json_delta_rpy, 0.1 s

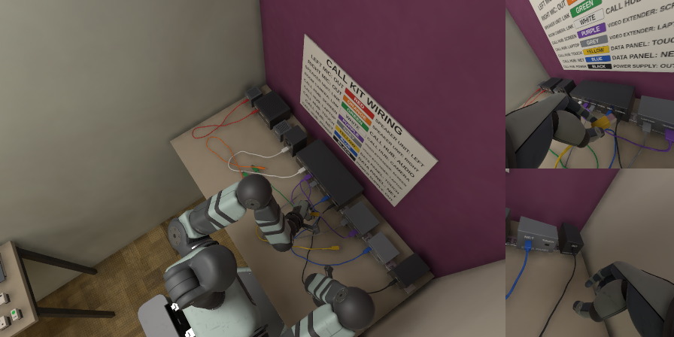R 419 -201 140, 16 15 -98, 67 -74 0, 17, tips 12 19 104, 13 60 105, 6 37 63, -8 34 56. L 470 87 213, 43 -28 -86, -55 -83 0, 4, tips 13 -27 105, 13 -48 106, 5 -38 52, -9 -36 47. Base. Camera 181 -154 1411, 16 39 -91, 84 -54 -9

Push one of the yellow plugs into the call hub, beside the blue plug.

{"right": {"position": {"x": -0.1, "y": -0.4, "z": 0.0}}, "left": {"position": {"x": 7.6, "y": 16.0, "z": -21.8}, "rotation": {"roll": 0.3, "pitch": 0.0, "yaw": 6.4}, "grip": 0.00}}
